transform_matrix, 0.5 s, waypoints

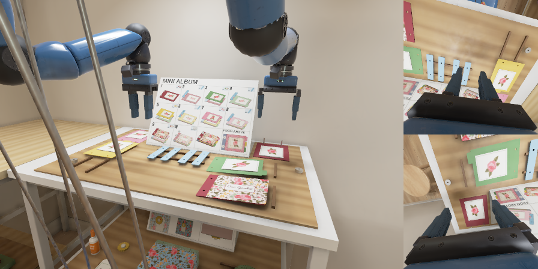R 604 -307 173, 0 0 -100, 1 100 0, 94. L 456 98 173, 0 0 -100, 0 100 0, 38. Base. Camera -164 -290 316, 92 28 -28, 30 -95 1
right matrix: -1.000 0.014 0.002 0.604 0.014 1.000 0.001 -0.307 -0.002 0.001 -1.000 0.173; gripper: 0.094
left matrix: -1.000 -0.002 0.000 0.456 -0.002 1.000 0.000 0.098 0.000 0.000 -1.000 0.173; gripper: 0.038
base: 0.000 0.000 0.000

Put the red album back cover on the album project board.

right matrix: -1.000 0.014 0.002 0.603 0.014 1.000 0.001 -0.307 -0.002 0.001 -1.000 0.173
base: 0.053 0.000 -0.007
